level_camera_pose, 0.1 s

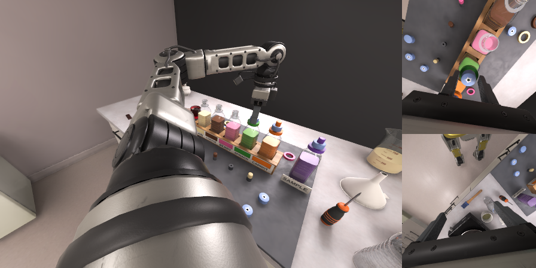R 308 83 -72, 0 100 0, -28 0 96, 110. L 204 265 461, 0 100 0, 42 0 91, 43. Base. Head 74 37. Camera 463, 0 60 80, 100 0 0
R577521232500600500472500596110 L551566365500600500542500591043 B500500500 E500500

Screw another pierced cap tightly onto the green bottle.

L551566365500600500542500591026 E499500
